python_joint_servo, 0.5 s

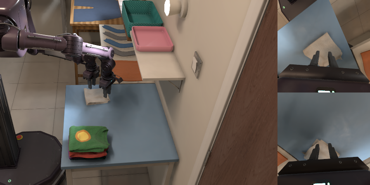R joints 81 -3 -125 51 -56 14 6, 548 -22 80, 0 0 -100, -58 -82 0, 30. L joints 6 -2 -25 90 5 -95 -16, 460 65 81, 2 0 -100, 58 81 1, 29. Torso joints 829. Base. Camera 440 -1365 1203, 17 76 -63, 99 -14 9
right.servo_j([1.417, -0.049, -2.190, 0.893, -0.981, 0.241, 0.109])
right.gripper.move(0.030)
left.servo_j([0.109, -0.029, -0.428, 1.566, 0.089, -1.654, -0.279])
left.gripper.move(0.029)
torso.move(0.829)
base.move(0.000, 0.000, 0.000)

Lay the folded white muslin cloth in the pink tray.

right.servo_j([1.380, -0.074, -2.199, 0.831, -0.962, 0.271, -0.204])
left.servo_j([0.098, 0.011, -0.601, 1.566, 0.269, -1.578, 0.004])
